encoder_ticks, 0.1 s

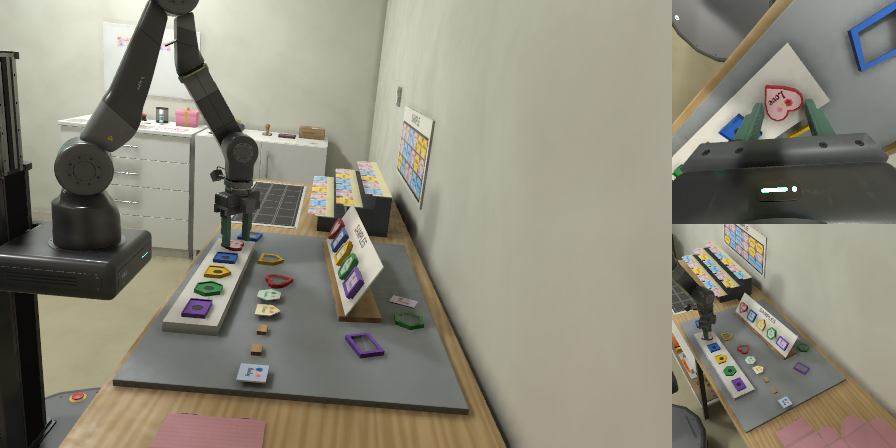R joints -24 32 116 0 31 59, 394 76 55, 0 0 -100, 58 81 0, 56. Torso joints 442. Base. Camera 597 -1148 487, 3 96 -29, 99 0 10
1780,2416,3366,2052,2406,2719,56,442,0,0,2048

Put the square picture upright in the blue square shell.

1823,2396,3359,2052,2435,2659,59,442,0,0,2048
